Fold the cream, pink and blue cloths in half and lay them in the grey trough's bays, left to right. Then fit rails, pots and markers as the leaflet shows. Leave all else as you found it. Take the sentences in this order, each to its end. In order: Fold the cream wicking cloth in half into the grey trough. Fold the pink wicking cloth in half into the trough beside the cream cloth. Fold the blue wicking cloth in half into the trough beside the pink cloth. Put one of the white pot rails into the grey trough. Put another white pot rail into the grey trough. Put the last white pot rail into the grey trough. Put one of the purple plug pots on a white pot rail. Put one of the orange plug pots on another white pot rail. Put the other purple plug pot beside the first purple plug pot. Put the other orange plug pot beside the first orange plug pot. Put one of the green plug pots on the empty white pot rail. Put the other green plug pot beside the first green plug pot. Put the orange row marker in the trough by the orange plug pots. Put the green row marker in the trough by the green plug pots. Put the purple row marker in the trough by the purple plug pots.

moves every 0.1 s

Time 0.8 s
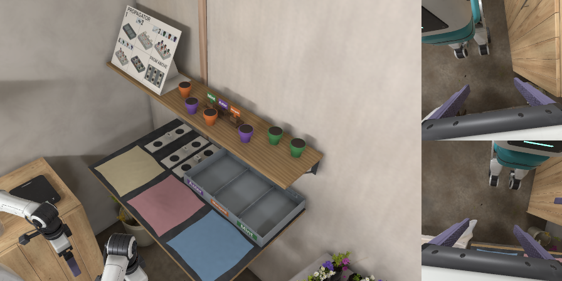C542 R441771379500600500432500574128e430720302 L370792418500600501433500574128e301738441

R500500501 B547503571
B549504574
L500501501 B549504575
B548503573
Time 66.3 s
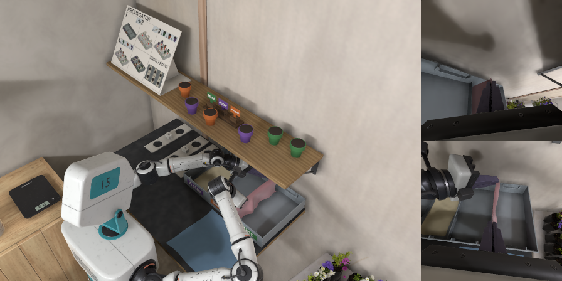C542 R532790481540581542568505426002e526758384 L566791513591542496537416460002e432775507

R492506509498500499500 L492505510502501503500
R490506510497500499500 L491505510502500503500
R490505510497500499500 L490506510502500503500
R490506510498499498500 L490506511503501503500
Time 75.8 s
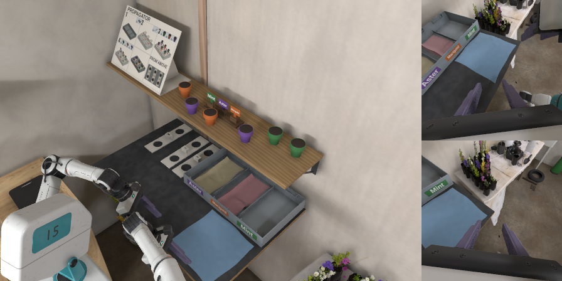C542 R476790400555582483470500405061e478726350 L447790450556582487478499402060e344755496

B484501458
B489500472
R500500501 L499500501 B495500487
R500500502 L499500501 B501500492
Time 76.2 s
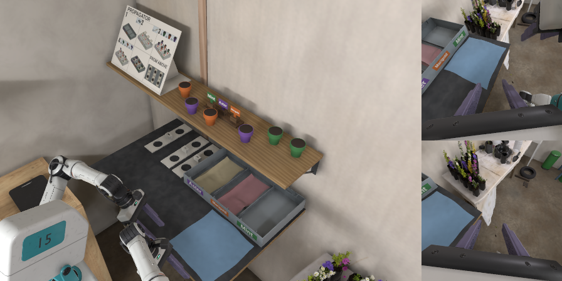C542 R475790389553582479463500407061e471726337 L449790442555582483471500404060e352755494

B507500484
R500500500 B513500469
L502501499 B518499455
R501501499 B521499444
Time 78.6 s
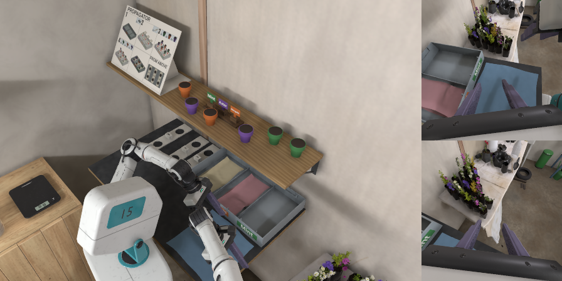C542 R525790400550582472451500413061e513726347 L506790456552582475458499409060e418755520

hold
R500499498 L500499498
hold
R500500500
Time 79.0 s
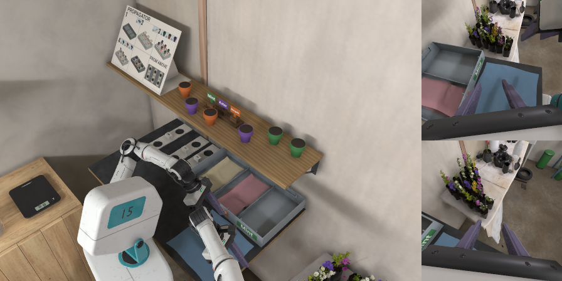C542 R525790400550582472451500413061e514726348 L506790455552582476458499409060e417755520

hold
R500500500500501500500
hold
hold
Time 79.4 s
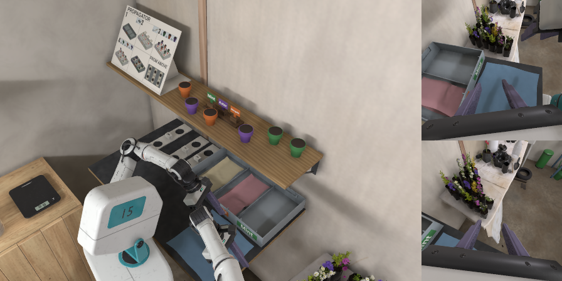C542 R525790400550582472450500413061e514726348 L506790456552582476458499409060e417755520

hold
R496508513500504500500e495495519 L489508503500506500500
R491516526500509500500e487489538 L479516506500511500500
R490518532500511500500e486492545 L475519510499513500500
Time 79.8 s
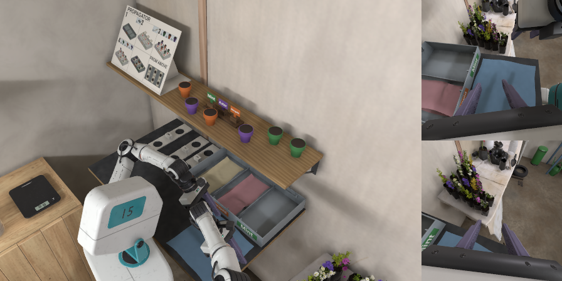C542 R522794407547582467443500418061e512723356 L500795457549582470449500414060e413759523

R490518531500511500500 L474518508500514500500
R490519530500510500500e490503543 L475518507500514500500
R490519530501510500500e484501541 L475518508500514500500
R490518531501510500500e485504539 L474519508500513500500
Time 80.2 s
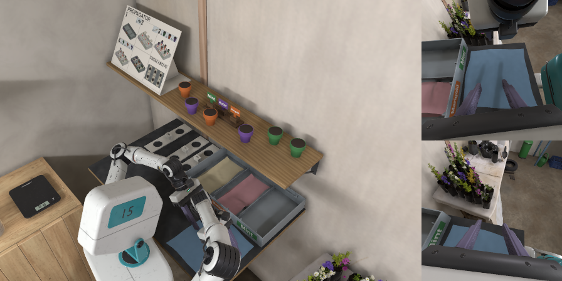C542 R518803421541582460430500429061e506723376 L489803461542582461432500427060e403768528

R491518529501509500500e491510537 L476519507500512500500
R495519517500506500500e497510524 L486518504500508500500
R499518505 L495518501
R500518500 L500518499
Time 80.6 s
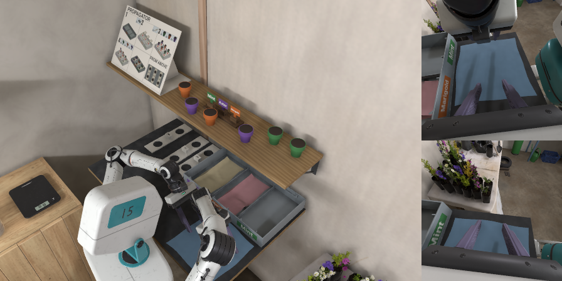C542 R516811427538581456425500434061e503727387 L484811462539582457425500434060e396774529

R500517500501499500500 L500517500
R500510500 L500511501
R500503500
hold
hold
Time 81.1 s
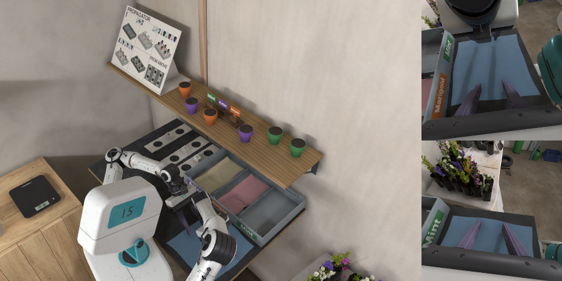C542 R516815427539582457425500433061e504729389 L484815462538582457425500434060e395776529

R500501500 L500501500
R500503500 L500503500
R500505500 L500505500
R500505500 L500504500
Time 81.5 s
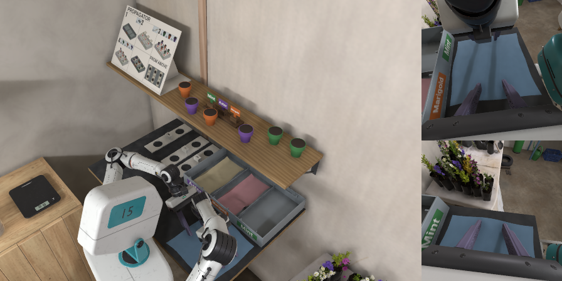C542 R516816427538582457425500433061e505729389 L484816462538582457425500434060e395777529

L500502500
hold
hold
R500502500500500501490 L500502500500500501490
hold
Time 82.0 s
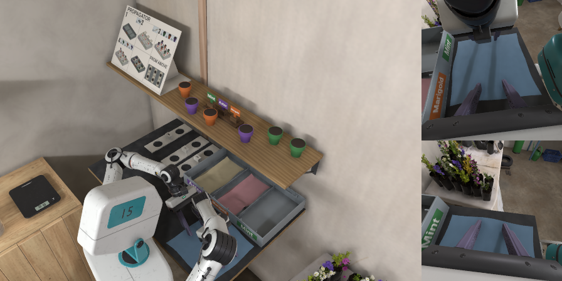C542 R516816427538582457425500433061e505729389 L484816462539582457425500433060e395777529

hold
hold
hold
hold
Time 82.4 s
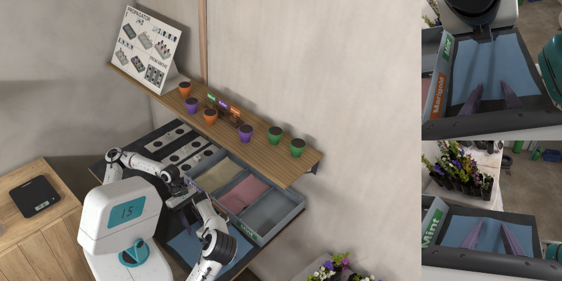C542 R516816427538582457425500433051e505729389 L484816462539582457425500433050e395777529

R500502500501500500490 L500502500500500501491
R500502500501500500490
R501502500500500500500
hold
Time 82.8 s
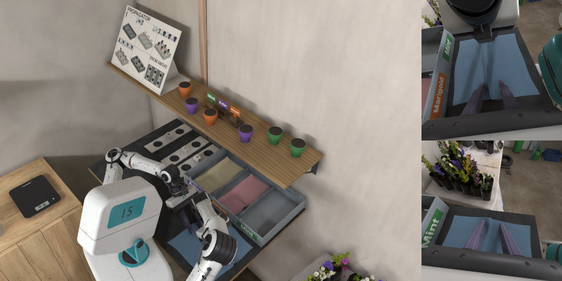C542 R516816427538582457425500433041e505729389 L484816462539582457425500433041e395777529

R500502500500500500492 L499502499500500500492
hold
hold
hold
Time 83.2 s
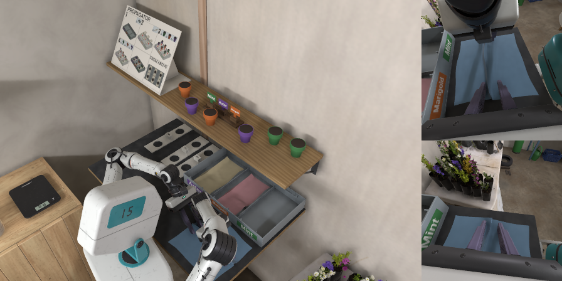C542 R515816427538582457425500434033e505729389 L484816462539581457426501433033e395777529

hold
hold
R501502500500500500490 L500502500500501501490
R501502500500500500490 L500502500500501501490
L499502500500500501490
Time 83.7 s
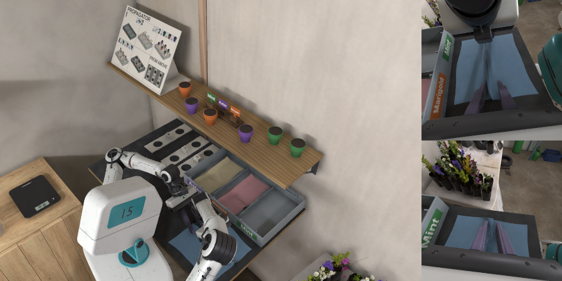C542 R515816427538582457425500434024e505729389 L484816462539582457425500434025e395777529

hold
hold
hold
R501502500501500500492 L500502500500500501492
hold
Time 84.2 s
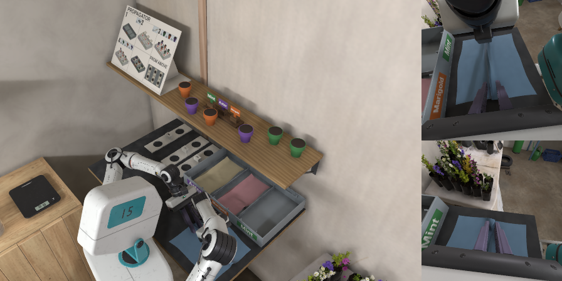C542 R515816427538582457425500434016e505729389 L484816462539582457425500433024e395777529

hold
hold
hold
hold
R501502501500500500493 L499502499500500500492
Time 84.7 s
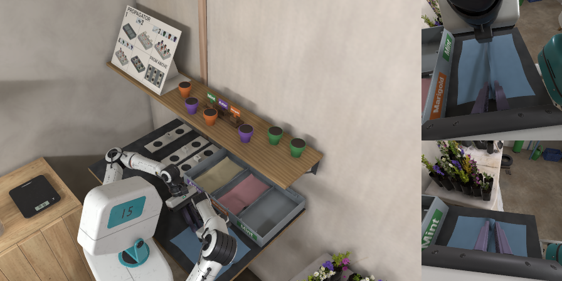C542 R515816427538582457425500434016e505729389 L484816462539582457425500433016e395777529

hold
R501502500500500500493 L500502500500500501503
hold
hold
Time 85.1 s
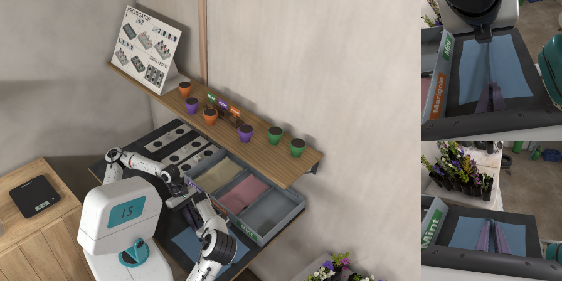C542 R515816427538582457425500434009e505729389 L484816462539582457425500433006e395777529

hold
R501502501500499500495 L500502500501500500495
hold
hold
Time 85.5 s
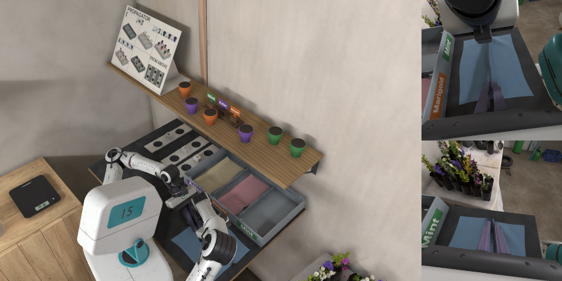C542 R516816427539582457426500433009e504729389 L484816462539582457426501433002e395777529

hold
hold
hold
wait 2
R500498499500501501490 L500498500500500501500
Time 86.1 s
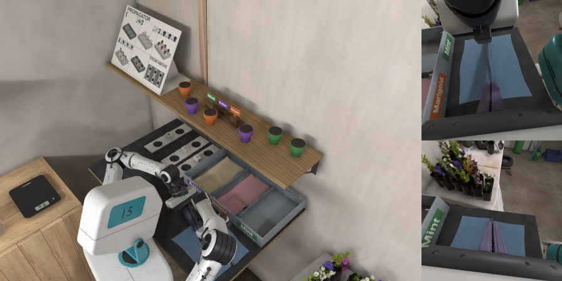C542 R516816427539582457426500433003e504729389 L484816462539582457426501433002e395777529

R500493499 L500493500
R500490499 L500489500
R500488500501500500500 L499488500
R501484501502499499500 L499484501
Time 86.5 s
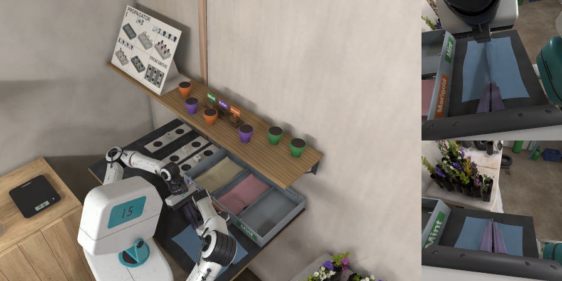C542 R516812427538582457425500434002e504728387 L484812462538582457425500433002e396775529

R502479503502498497500 L500479501500498501500
R502477504503497496500 L499477500500497501500
R502477503503497496500 L499477500500497500500
R502477503503497497500 L499477500e499488498
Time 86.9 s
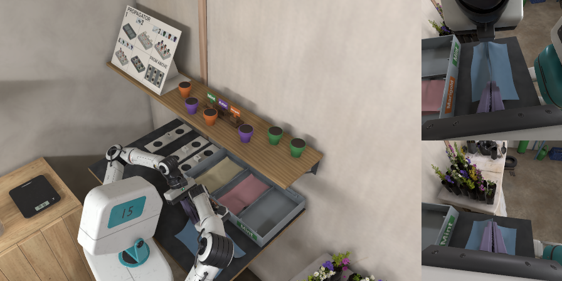C542 R516802428543582463428507431002e501724383 L484802462539582459428500431002e397771528

R502477504503498497500 L499477501500498500500
R502477504503498497500 L499477501500497500500
R502477504503497496500 L499477500500497500500
R502477503503497496500 L499477500500497500500
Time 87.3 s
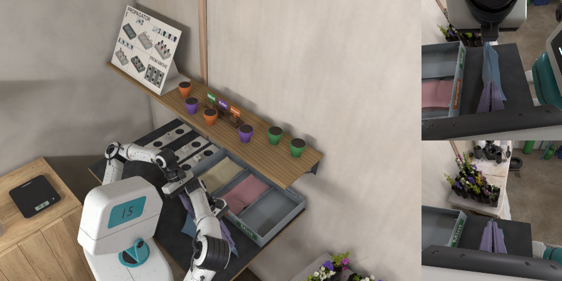C542 R517792430548582468431513429002e499721379 L483792463541582460431500428002e398766527

R502478503503497497500 L499478500500498500500
R501487502 L499486500
R501496501500500499500 L500496500500499500500
hold
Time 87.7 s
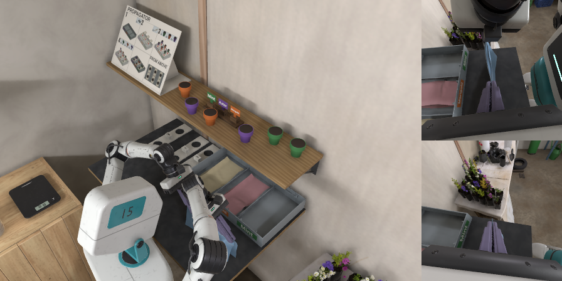C542 R518786431551581472433517427002e497719377 L483786463542582461432500426002e399764526

hold
L500501500
hold
hold
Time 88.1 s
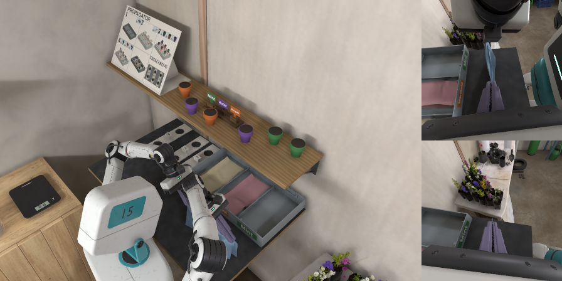C542 R518786431551581471433517428002e497719377 L483786463542582461433500426002e399764527

R503498503502497498500 L500498500499498501500
R506496506505495496500 L501496500498495501500
R507494508506494495500 L501495500498494502500
R507494508506493495500 L501495500497493502500
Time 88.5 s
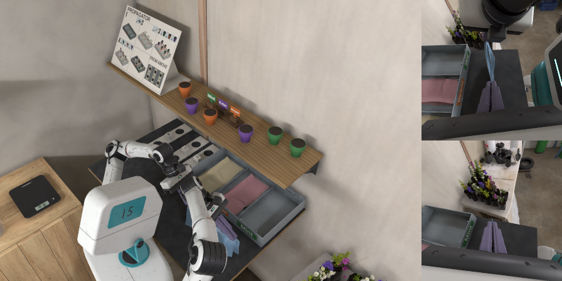C542 R519785432556580478437523425002e497718374 L483785463543582462436497423002e399763526

R508493509506492495500 L501494500497492502500
R508493510507492495500 L500494500497492503500
R509493511508491495500 L501494499497492503500
R510493511508491495500 L502494499497492503500
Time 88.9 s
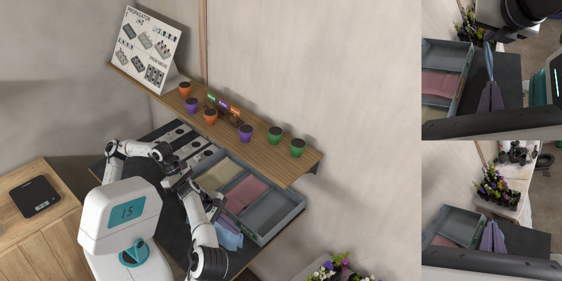C542 R523781437564577495451536421002e497717368 L483782463544582463447491416002e399761526

R509493512508491495500 L502493499497491502500
R509493513508490495500 L502493499496490502500
R509494513508490496500 L502494498496490502500
R510494514509490497500e519508485 L503494498496490502500
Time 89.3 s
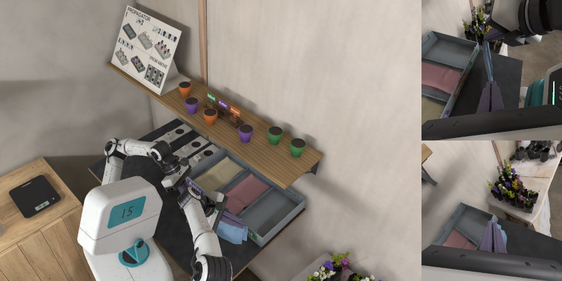C542 R527778443569571514465549420002e500717362 L484779462547581465460484410002e399759525

R510494515509489497500e522510484 L503494498497489502500
R510495515509488497500 L504495498497489501500
R509496516510488497500 L504496498496489501500e497491496
R509497517510488497500 L504496498496488501500e498491496
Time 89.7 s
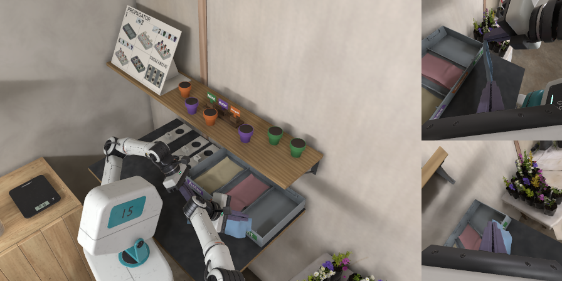C542 R532776450567565536481561423002e508721355 L486777461550581469476478405002e398755523

R509497517509488498500 L505496497497488501500e500491496
R509498517509488499500 L506498497497487501500e501492496
R509499518510486499500 L506498497497486500500
R508500519510485499500 L506498496497486500500
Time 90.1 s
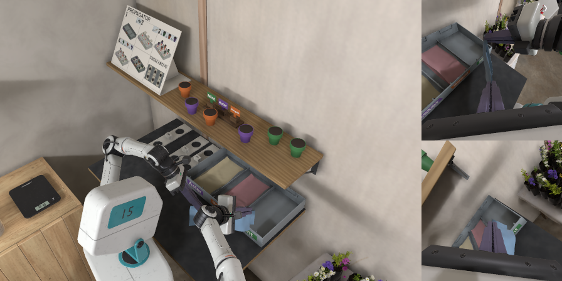C542 R536775458560557557497572431002e516727348 L488775460555580476496473404002e399751522

R505500516508487500500 L506499495498487500500
R503500512506490500500 L505500495498490500500
R502500510505491500500 L503500496498491500500
R502500511505490501500 L503500496498491500500
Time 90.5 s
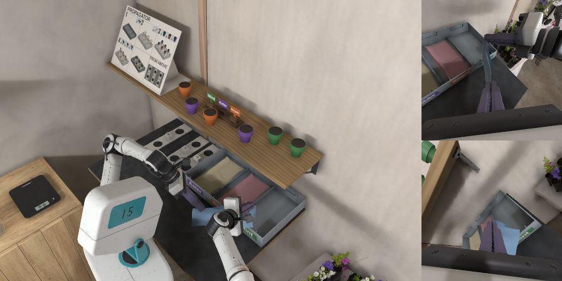C542 R537775464549550571508579439002e522734343 L491775458559579483512470405002e400747519

R502500511506490501500 L504500495499491500500
R502500510506491501500 L505499496499491499500
R501500507504494500500e505506496 L503500497499493499500
L501500499
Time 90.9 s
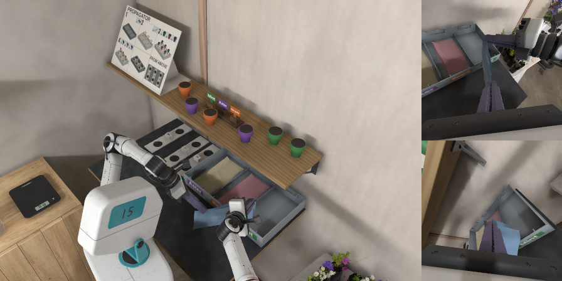C542 R538776468538545580514583446002e526740340 L492775456561578489524468408002e402743517

hold
hold
hold
R500500505502496501500 L502500498500496500500
